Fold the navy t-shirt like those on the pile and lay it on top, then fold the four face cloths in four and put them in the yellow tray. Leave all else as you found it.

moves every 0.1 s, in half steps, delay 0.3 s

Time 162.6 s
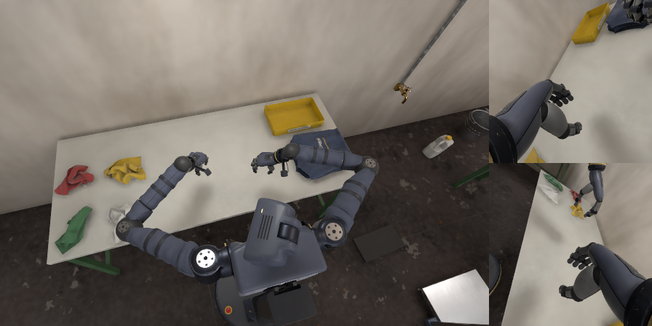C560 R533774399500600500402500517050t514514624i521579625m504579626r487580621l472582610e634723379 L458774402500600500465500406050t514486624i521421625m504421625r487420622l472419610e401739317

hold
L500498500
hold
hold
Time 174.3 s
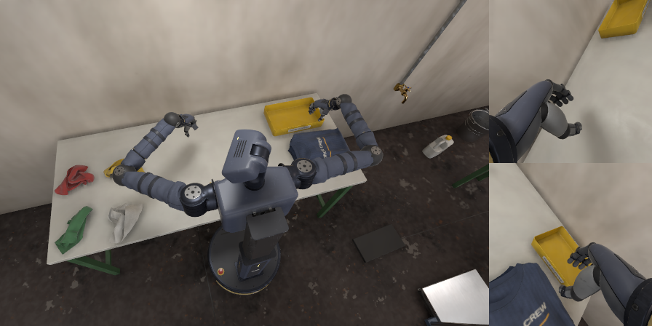C560 R612775492500600500438500579050t515514625i521579625m504579625r487580622l472582609e648729397 L438775460500600499468499405050t514486624i521421625m504421625r487420622l472419610e384739372

hold
hold
hold
R501500498 L501500498
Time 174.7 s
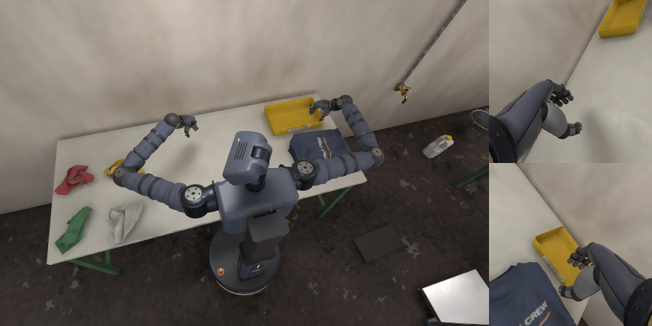C560 R613774491500600500439500579050t515514625i521579625m504579625r487580622l472582609e648729397 L439774459500600500468500405050t514486624i521421625m504421625r487420622l472419610e384739372

R500510500e500510500 L500510500e500510500
R499526502e500526500 L499526502e500526500
R500542500e500538500 L500542500e500540500
R500550500e500542500 L500550500e501546498
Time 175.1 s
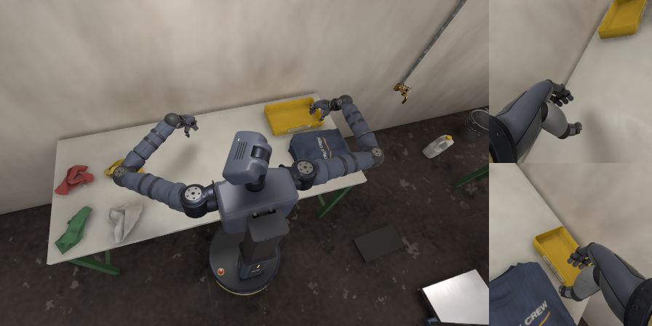C560 R613774491500600500439500579050t515514625i521579625m504579625r487580622l472582609e648729397 L439774459500600500468500405050t514486624i521421625m504421625r487420622l472419610e384739372

R500546500e500542500 L500548500e501544498
R500540500e500540500 L500540500e500540500
R500540500e500538500 L500538500e500538500
R500536500e500536500 L500536500e500536500
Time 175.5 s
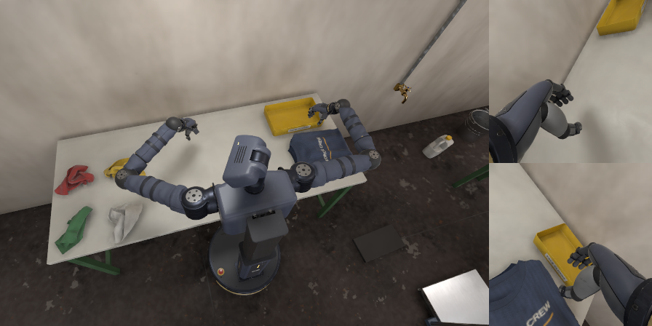C560 R613783491500600500439500579050t515514625i521579625m504579625r487580622l472582609e648737397 L439783459500600500468500405050t514486624i521421625m504421625r487420622l472419610e384747372

R500530500e500536500 L500532500e500534500
R501520498e500534500 L500520500e499530502
hold
hold
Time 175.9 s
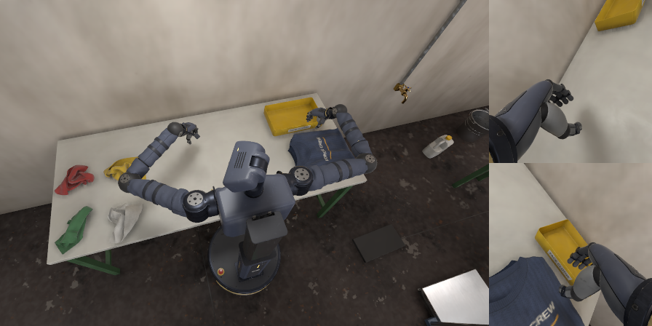C560 R613792491500600500439500579050t515514625i521579625m504579625r487580622l472582609e648745397 L439792459500600500468500405050t514486624i521421625m504421625r487420622l472419610e384755372

hold
R498502499
hold
Rr500499500 L495502496500498500500t501499500
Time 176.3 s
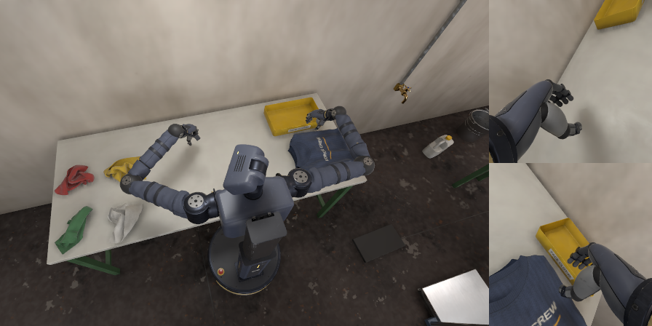C560 R613794491500600500439500579050t515514625i521579625m504579625r487580622l472582609e648749397 L439794459500600500468500405050t514486624i521421625m504421625r487420622l472419610e384759372

R496498499 L487502489500492500500
R491496496t500503500i500499500l500499500 L479500483500486500500i500501500m500501500r500501500
R487494495t500507499i500496500m500498500r500499500 L468500477500480500500t500499500
R483494494t500502500i500499500m500499500r500498500l500498500 L458500471502476501500t500498500r500502500l501501500
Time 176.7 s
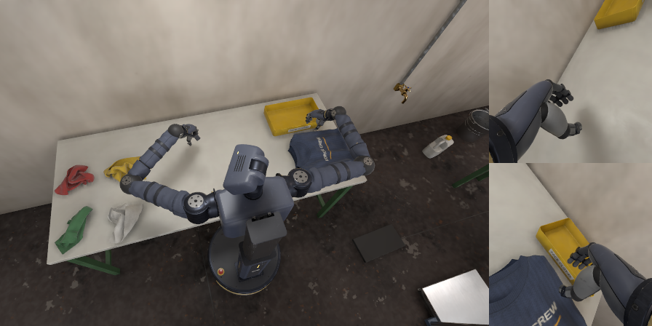C560 R613795491500600500439500579050t515514625i521579625m504579625r487580622l472582609e648749397 L438794459500600500469500405050t515486624i521421625m504421625r487420622l472419610e384759371

R478494491i500499500m500499500 L452502469502472501500t500493499i500503500m500502499r500501500
R474492490500502500500t500498500i500499500m500498500r500498500l500498500 L451502466500470500500t500498500i500501500m500501500r500502500l500502500
R473492487i500499500 L448502467500470500500t500493500i500504500m500502500
R471494487t500501500m500499500r500498500l500498500 L448504467500470500500t500501500i500500501m500500501r500502500l500502500
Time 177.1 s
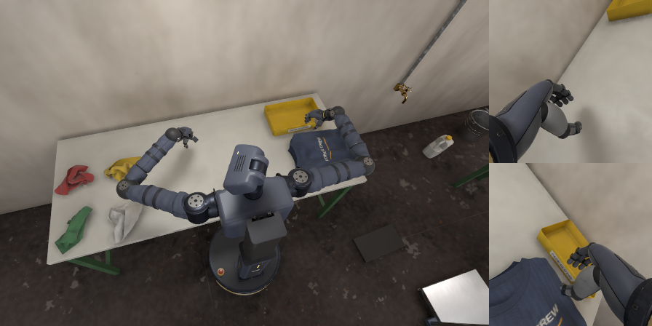C560 R610794490500600500439500579044t515519624i521577625m504578625r488579622l472581609e648749396 L432794454499600500482500402048t515485624i521422625m504422625r487421622l472419610e382758364

R468494488t500507500i500497500m500499500 L448504467500470500500t500495500i500503500m500501500
R466494487t500501500i500499500r500498500l500498500 L449504470502470501500t500501500i501500500r500502500l500502500
R463496484t500508499i500495499m500497500 L449506472502470501500t500496500i500503500m500502500
R462496481t500500499i500499500m500499500r500498500l500498500 L449506470500470500500t500501500i500501500m500501500r500502500l500502500
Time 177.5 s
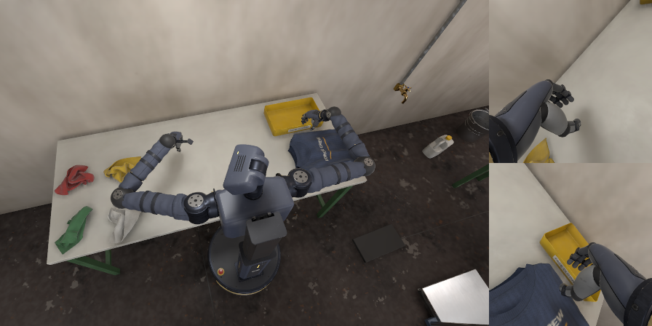C560 R604792488500600500439500580044t515517624i521576625m504576625r488577622l472579609e649749396 L420795447500600501505501400040t515479624i521425625m504423625r487423622l472421610e379757354

R462496481500502500500t500505500i500497500 L447506471499470502500t500496500i500503500m500501500
R460496483t500499500i500501500m500499500r500498500l501498500 L446506473499470502500t500501500i500501500r500502500l500502500
R458496482t500504500i500498500 L448508474500470500500t500496500i500503500m500502500
R457496479t500499500i500499500m500499500r500498500l500498500 L448510474502470501500t500501500i500501500m500501500r500502500l500502500
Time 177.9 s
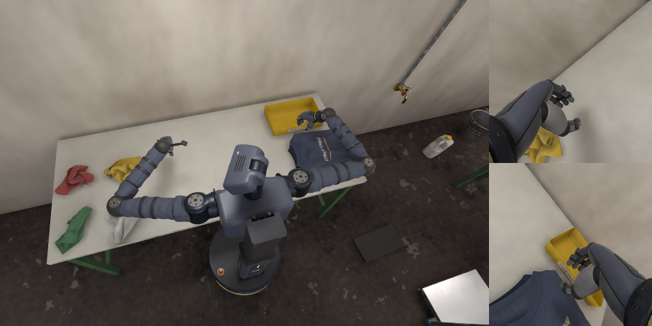C560 R597791484500600500439500579035t515523624i521573625m504574625r488575622l472577609e649749396 L409796440499600502528502404037t515477624i521427625m504424625r488425622l472423610e379756344

R457498479t500504500i500497500 L448510474502470501500t500496500i500502500m500501500
R457498479t500499500i500499500r500498500l500498500 L449510476500470500500t500501500m500502500r500502500
R455498477499502502500t500505499i500497499m500498499 L448512478500470500500t500499500m500501500l500501500
R454498476t500498500i500501500m500500501r500498500l500498500 L446512478500470500500t500494499i500504499m500503499r500502500l500502500
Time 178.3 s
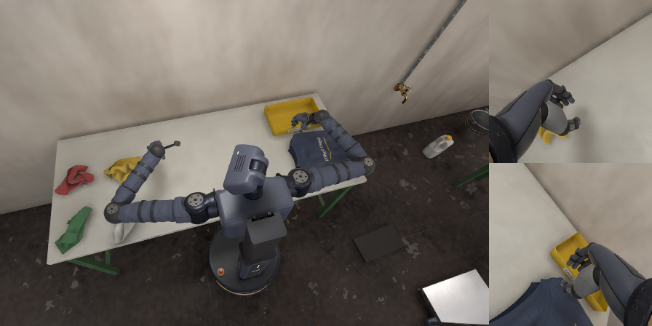C560 R587790480500600500440500580033t515525624i521572625m504573625r488573622l473575609e648749397 L397798434499600502550503413033t515476624i521429625m504426625r488427622l472425610e379754337

R454500476t500504500i500498500m500499500r500499500 L446512478499470502500t500501500i500501500m501500500r500501500
R452500475t501509498i500495499m500498499 L446516479501470503500t500497500i500502500m500501500
R450500475t501515496i500492498m500496498 L445524481502472501500t499504501i500498501m500502501
R447500469t500495501i500502500m500497500 L447536482500476500500
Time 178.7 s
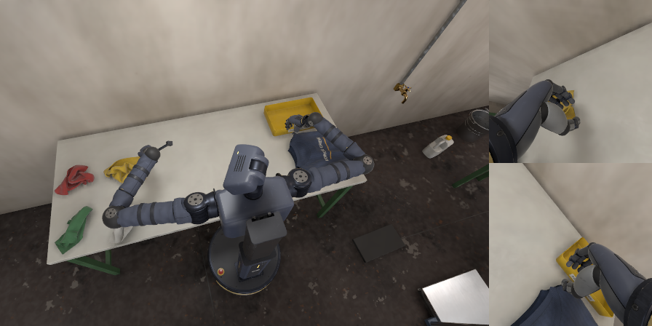C560 R577790475500600500441500581029t515527623i521569625m504573625r488571622l472573609e648749399 L386800429498600502568503427030t515474624i521431625m504427625r488429622l472426610e379753332

R443500463m500499501 L447552482499476502500m500502500
R442500461t499488503i500505502 L450564481499478502500t500501500
R445500460 L454568485500480500500
R451500464 L460560487502482501500
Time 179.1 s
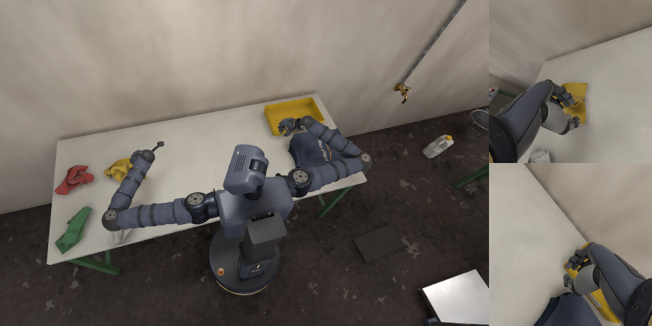C560 R566790469500600500441500581016t516536621i521564624m504570624r488570622l472572609e646750403 L374806425497600502582503443029t515475624i521431626m504429626r488430622l472428610e379753330

R463500473 L469544491501488503500
R479500483 L483528494499492502500
R492500493 L494512498
R498498499500500500500
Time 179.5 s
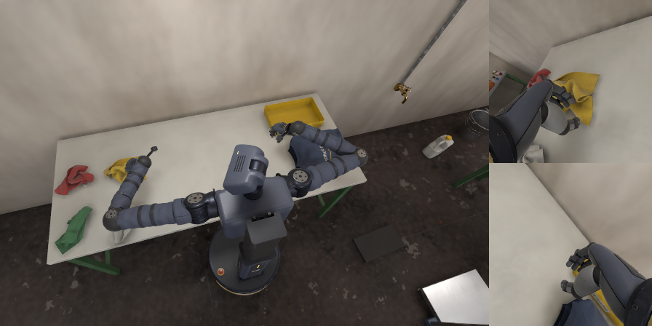C560 R554790461500600500441500581030t515524624i521570626m504570625r488570622l472572609e643751410 L363820421497600502590504456030t515476624i521431626m504430625r488430622l472428610e379755330

hold
R500500500
L498504499500498500500
L498510499500496500500
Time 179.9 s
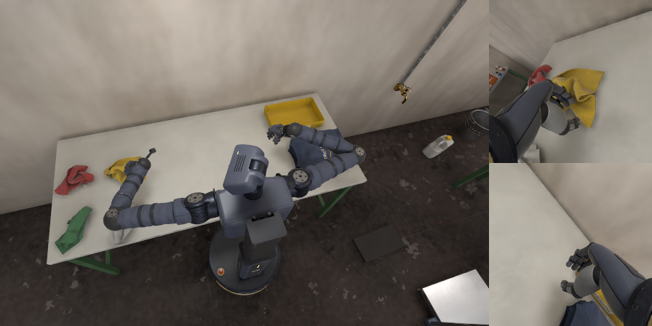C560 R551790458500600500441500581030t515524624i521569626m504570625r488570622l472572609e642751412 L361823421496600501591504460030t515476624i521431626m504430625r488430622l472428610e379756331

L501518498500492500500
L501528498500488500500
L499534497502486501500e497504518
L499534497502484501500e499508519
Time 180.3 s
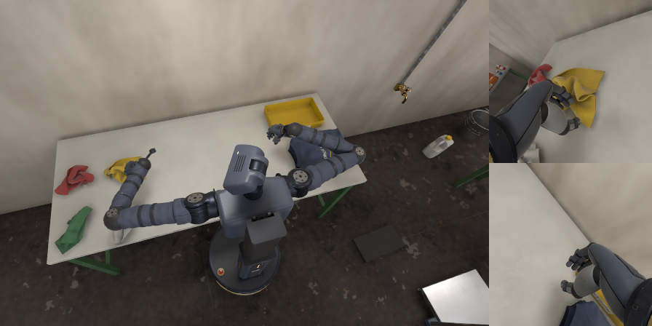C560 R551790458500600500441500581030t515524624i521569626m504570625r488570622l472572609e642751412 L361824420496600501592504461030t515476624i521431626m504430625r488430622l472428610e379756332

L498528499500486500500
L501526496498490499500
L501514498500494500500
L500506500
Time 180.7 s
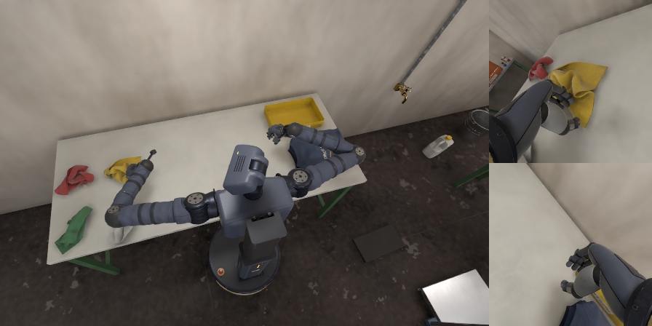C560 R551790458500600500441500581030t515524624i521569626m504570625r488570622l472572609e642751412 L361831420495600502596505471030t515476624i521431626m504430625r488430622l472428610e379758335

hold
L500500500
hold
L500502500
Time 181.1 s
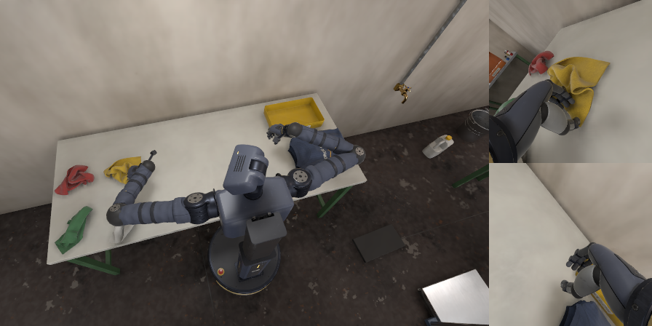C560 R551790458500600500441500581030t515524624i521569626m504570625r488570622l472572609e642751412 L361835420496600501597504476030t515476624i521431626m504430625r488430622l472428610e379760337

L500504500
L500506500
L500508500
L500508500
L500508500
hold
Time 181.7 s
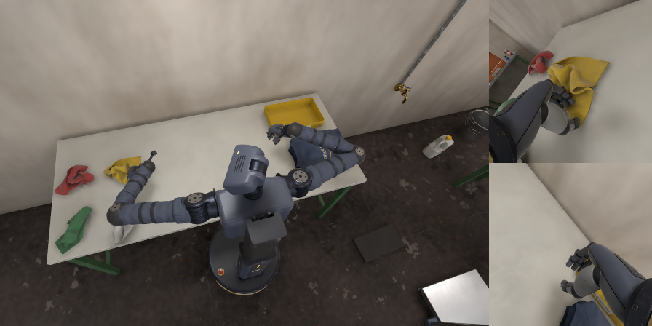C560 R551790458500600500441500581030t515524624i521569626m504570625r488570622l472572609e642751412 L361836420496600501597505476030t515476624i521431626m504430625r488430622l472428610e379760337

L500508500
Lm500499501
hold
Lt501497499i500503499r500506500l500506500
L500510500t501490498i500507499m500502500r500507500l500507500
Lt502483496i500510498m500504499
Lt502482495i500510497m500504499
L503506499t502478492i499512496m500507498r500502500l500502500
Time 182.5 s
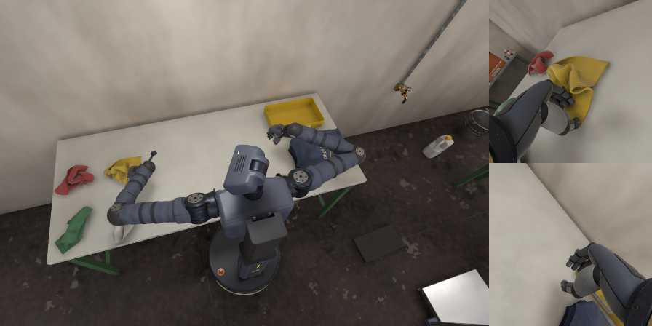C560 R552790458500600500441500581030t515524624i521569626m504570625r488570622l472572609e642751412 L361836420495600501597505476029t515475624i521431626m504431625r488431622l472429610e379760337

L503506499t501485494r500502500l500503500
L501506498t501490497m500504500r500503500
L501508498t500494498i500507499r500503500l500503500
Lt500498499i500505499m500501501r500503500
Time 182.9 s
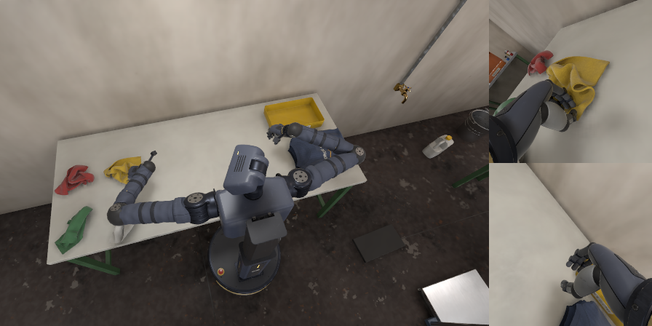C560 R552790458500600500441500581030t515524624i521569626m504570625r488570622l472572609e642751412 L361836420495600501597505476005t517458620i521441623m504436623r488437622l472435610e379761338

Lt500501501i500504500m500500501r500503500l501503500
Lt500499500i500504499m500501501
hold
Lt501491497i500508498m500503500r500501500
L501510498t501484493i500511496m500505499
Lt502479490i499515495m501506499r500501500l500501500
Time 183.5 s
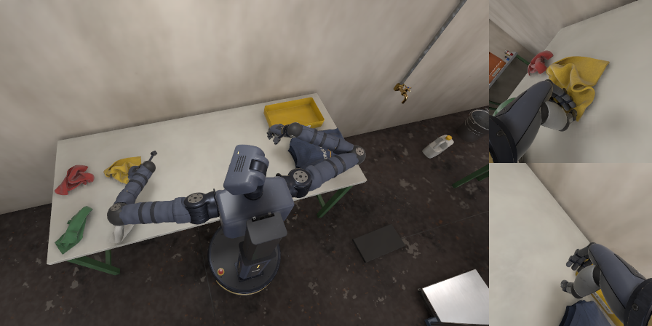C560 R552790458500600500441500581030t515524624i521569626m504570625r488570622l472572609e642751412 L360836420495600502597505476004t516459621i521441624m504439623r488442622l473440610e379761338

Lt502477489i499516494m501506499r500501500
Lt502477488m501506498r500502500l500502500
Lt503476488i500517493m500507498r500502500
Li499518493r500502500l500502500
Lt502476487
Lt502475487i499519492m500507498r500501500l500502500
Lr500501500
hold
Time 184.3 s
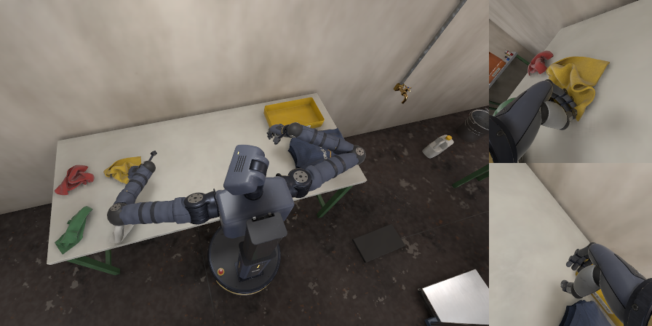C560 R552790458500600500441500581030t515524624i521569626m504570625r488570622l472572609e642751412 L360836420495600502597505476000t517457621i520441625m504443623r488445622l473443610e379761338

Lt501474487r500501500
Lm501506498l500501500
Lr500501500
Li495520492m501507498
L501496503
L505488504499502497500t501474486
L512474507499504497500t502473486i498521492r500501500l500501500
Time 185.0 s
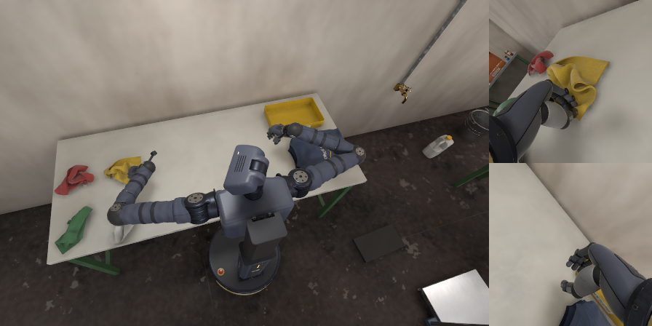C560 R552790458500600500441500581030t515524624i521569626m504570625r488570622l472572609e642751412 L360836420495600502597505476000t519457622i525442625m504444623r488447622l473445610e379761338

L518452513501506498500m500505498
L523442519501508498500t503473486i499522491
L527448525499510497500i499524490m500504499r500502500l500502500
L532458534498512499500
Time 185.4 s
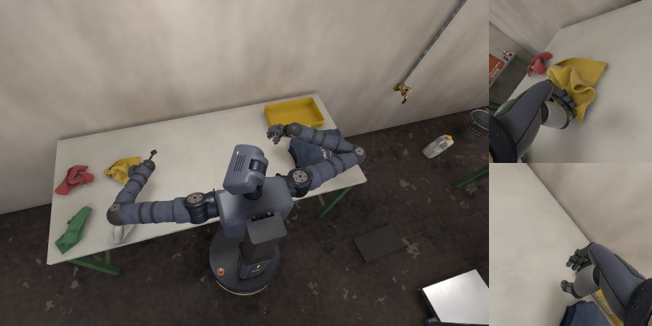C560 R551790458500600500441500581030t515524624i521569626m504570625r488570622l472572609e642751412 L362834421496600501597504474000t517457622i521441626m505447623r488448622l473446610e379760337

L536466539498514499500t504477487
L539474543498516499500t503482490i495516493r500501500
L544476549499516497500m500506497l500501500
L491504490500496500500r500501500
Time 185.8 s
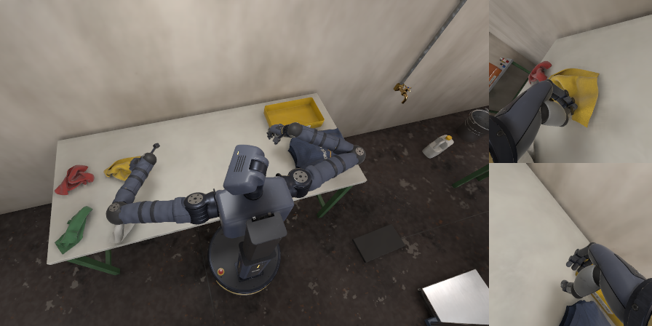C560 R551790458500600500441500581030t515524624i521569626m504570625r488570622l472572609e642751412 L368822426497600501594503467000t516448619i524448625m505448623r488450622l472448610e379759339

Li495507496r500499500l500499500
hold
L499500497t503488493i496509496
Li498511495
